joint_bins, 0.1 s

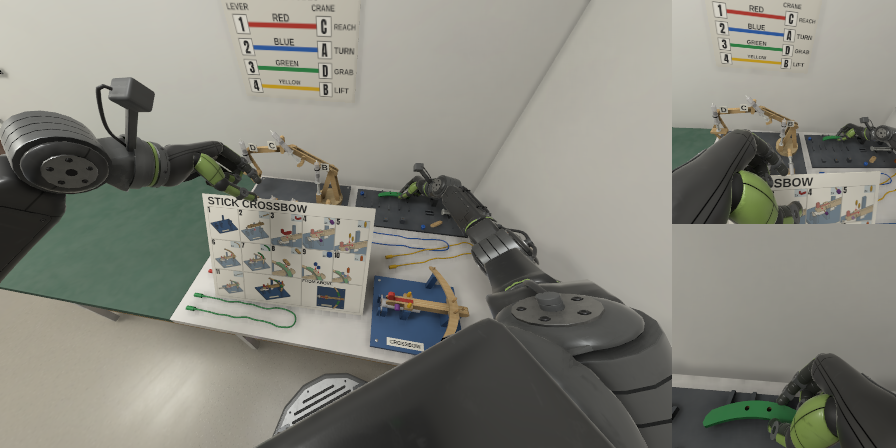R joints 34 46 -17 45 65 -34 27, 608 -551 31, 41 40 -82, 69 -72 0, 7, tips 15 31 124, 16 60 125, 6 44 67, -10 40 59, -21 39 54. L joints 77 35 -57 112 78 -65 68, 451 -26 364, -23 -62 -75, -94 34 1, 19, tips 15 -23 124, 15 -71 126, 6 -43 74, -10 -40 66, -21 -39 60. Torso joints 461. Base. Head -24 49. Camera 95 -34 627, 60 -27 -75, -41 -91 0

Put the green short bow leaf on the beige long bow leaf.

122 133 127 145 111 125 156 0 128 128 128 128 128 128 128 128 127 128 128 128 128 129 127 128 128 128 128 128 128 128 51 128 128 128 128 128 128 128 128 128 128 128 128 128 128 128 128 128 128 128 128 128
